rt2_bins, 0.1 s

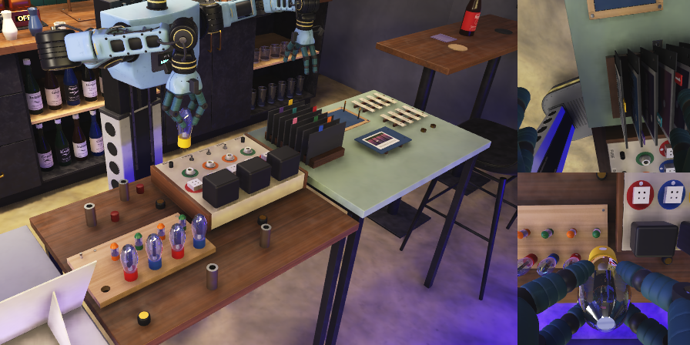R 441 -299 361, 0 -1 -100, 25 97 -1, 15, tips 20 -14 128, 19 17 130, -19 17 130, -19 -16 130. L 372 399 305, 0 0 -100, 93 -37 0, 112, tips 19 66 131, 19 -66 131, -19 -66 131, -19 66 131. Base. Camera 1233 -1155 952, -46 71 -54, 81 58 7

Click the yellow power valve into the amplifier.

0 126 150 124 128 128 128 255 128 128 128 128 128 128 128 128 128 128 128 128 128 128 128 128 128 128 0 128 128 128 128 128 128 128 128 128 128 128 128 128 128 128
